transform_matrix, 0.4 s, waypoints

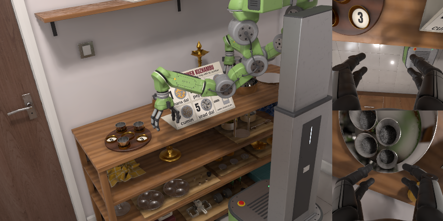R 603 -206 85, 0 0 -100, -44 90 0, 66, tips 18 -41 146, 18 41 147, -18 42 146, -18 -41 147. L 278 525 121, 0 0 -100, 1 -100 0, 99, tips 18 58 147, 18 -58 147, -18 -58 146, -18 58 146. Base. Camera -925 1209 883, 78 -45 -45, -54 -84 -9
right matrix: -0.896 -0.444 -0.003 0.603 -0.444 0.896 0.002 -0.206 0.001 0.003 -1.000 0.085; gripper: 0.066; thumb: 0.018 -0.041 0.146; index: 0.018 0.041 0.147; middle: -0.018 0.042 0.146; ring: -0.018 -0.041 0.147
left matrix: 1.000 0.014 -0.004 0.278 0.014 -1.000 0.004 0.525 -0.004 -0.004 -1.000 0.121; gripper: 0.099; thumb: 0.018 0.058 0.147; index: 0.018 -0.058 0.147; middle: -0.018 -0.058 0.146; ring: -0.018 0.058 0.146
base: 0.000 0.000 0.000

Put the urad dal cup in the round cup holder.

right matrix: -0.896 -0.444 -0.004 0.600 -0.444 0.896 0.002 -0.209 0.002 0.004 -1.000 0.039
left gripper: 0.100; middle: -0.018 -0.058 0.147; ring: -0.018 0.058 0.147
